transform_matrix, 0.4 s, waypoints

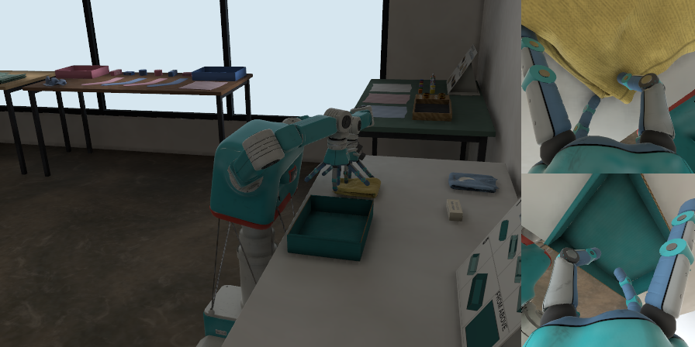R 381 -255 143, 0 -1 -100, 6 -100 1, 32, tips 0 -23 123, 97 0 108, 0 23 123, -96 0 109. L 347 119 17, -1 -15 -99, 0 -99 15, 39, tips 0 26 123, 97 0 108, 0 -27 123, -96 0 109. Base. Camera 699 -1791 781, -33 88 -35, 94 34 -4
right matrix: 0.998 0.063 -0.001 0.381 0.063 -0.998 -0.008 -0.255 -0.002 0.008 -1.000 0.143; gripper: 0.032; thumb: 0.000 -0.023 0.123; index: 0.097 0.000 0.108; middle: 0.000 0.023 0.123; ring: -0.096 0.000 0.109
left matrix: 1.000 -0.004 -0.005 0.347 -0.005 -0.989 -0.149 0.119 -0.005 0.149 -0.989 0.017; gripper: 0.039; thumb: 0.000 0.026 0.123; index: 0.097 0.000 0.108; middle: 0.000 -0.027 0.123; ring: -0.096 0.000 0.109
base: 0.000 0.000 0.000

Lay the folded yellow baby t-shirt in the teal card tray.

right matrix: 0.998 0.063 -0.001 0.381 0.063 -0.998 -0.008 -0.254 -0.002 0.008 -1.000 0.143; middle: 0.000 0.022 0.123
left matrix: 1.000 -0.004 -0.006 0.347 -0.005 -0.989 -0.149 0.118 -0.005 0.149 -0.989 0.013; gripper: 0.042; thumb: 0.000 0.027 0.123; middle: 0.000 -0.028 0.124
